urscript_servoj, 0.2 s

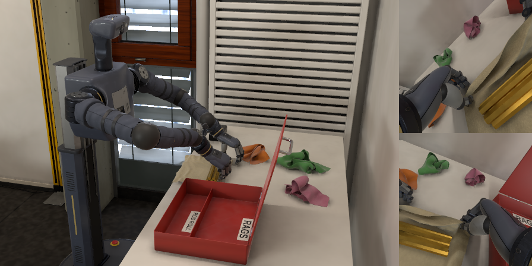R joints 86 20 -109 99 -140 51 -73, 549 48 863, -2 35 -94, 100 5 -1, 0, tips 15 41 125, 22 50 126, 4 49 126, -12 47 122, -28 49 109. L joints 31 56 -52 114 21 -58 56, 535 256 820, 15 1 -99, -99 5 -15, 26, tips 15 -26 125, 21 -67 125, 4 -67 125, -13 -67 122, -28 -69 109. Torso joints 680. Base. Camera 1031 -1624 1747, -31 87 -38, 94 33 0
servoj([1.4947, 0.3565, -1.9076, 1.7328, -2.4501, 0.8937, -1.2763]) # right
rq_move(255) # right
set_thumb([0.015, 0.041, 0.125]) # right
set_index([0.022, 0.050, 0.126]) # right
set_middle([0.004, 0.049, 0.126]) # right
set_ring([-0.012, 0.047, 0.122]) # right
set_little([-0.028, 0.049, 0.109]) # right
servoj([0.5401, 0.9851, -0.9086, 1.9880, 0.3656, -1.0160, 0.9690]) # left
rq_move(186) # left
set_thumb([0.015, -0.026, 0.125]) # left
set_index([0.021, -0.067, 0.125]) # left
set_middle([0.004, -0.067, 0.125]) # left
set_ring([-0.013, -0.067, 0.122]) # left
set_little([-0.028, -0.069, 0.109]) # left
set_torso([0.680])
set_base([0.000, 0.000, 0.0000])

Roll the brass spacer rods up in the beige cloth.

set_thumb([0.016, 0.055, 0.120]) # right
set_index([0.021, 0.043, 0.123]) # right
set_middle([0.005, 0.045, 0.124]) # right
servoj([0.5629, 0.9801, -0.9146, 1.9798, 0.4281, -1.0516, 0.9420]) # left
rq_move(210) # left
set_thumb([0.015, -0.032, 0.125]) # left
set_index([0.021, -0.062, 0.125]) # left
set_middle([0.004, -0.062, 0.125]) # left
set_ring([-0.013, -0.061, 0.122]) # left
set_little([-0.028, -0.064, 0.109]) # left
set_base([0.000, 0.000, 0.0001])
